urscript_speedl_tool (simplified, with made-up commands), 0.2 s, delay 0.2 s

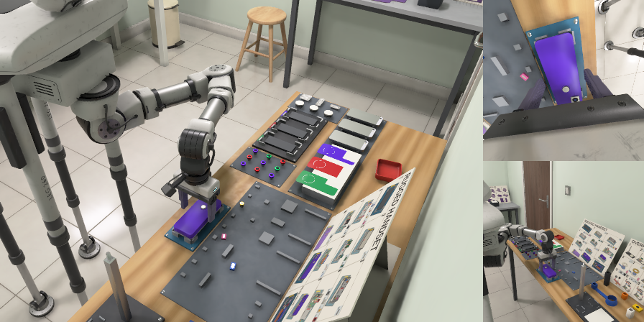R -91 825 755, 0 100 0, -85 0 52, 76. Base. Camera 870, 2 65 76, 100 -3 0

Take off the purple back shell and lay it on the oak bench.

speedl(in_tool([0.000, -0.001, 0.016, 0.00, 0.00, 0.00]), a=5)
rq_move(79)
set_base([0.000, 0.000, 0.00])
